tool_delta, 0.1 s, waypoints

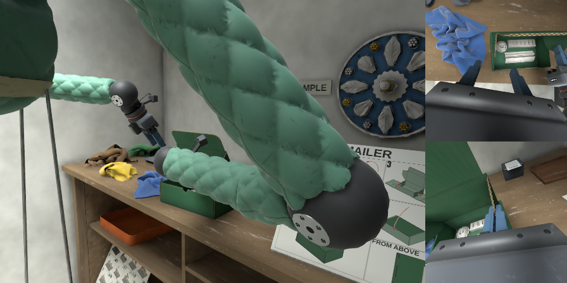R 24 240 912, 66 31 68, 69 8 -72, 2. L -189 163 1004, 43 82 38, 60 6 -80, 64. Base. Camera 379, 0 15 99, 100 -1 0

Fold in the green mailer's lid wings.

R499500501499499500498 L513494482493493518500 B500500500
